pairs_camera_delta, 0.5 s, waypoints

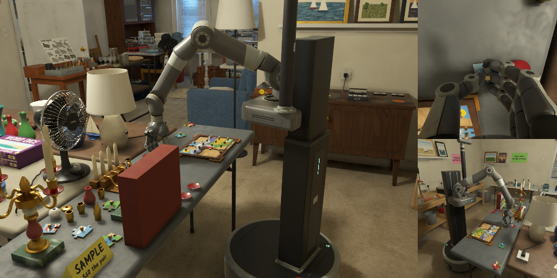R -250 73 1840, 2 94 34, -87 -15 46, 8, tips 0 -16 175, 30 13 177, 0 15 178, -30 13 177. Base. Camera 722, -2 -94 -34

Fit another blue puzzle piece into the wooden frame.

position x=+1 y=-20 z=-6 grip=-8 thumb thumb_x=+0 thumb_y=+2 thumb_z=-1 index index_x=+0 index_y=+0 index_z=+0 middle middle_x=+0 middle_y=-3 middle_z=-1 ring ring_x=+0 ring_y=+0 ring_z=+0
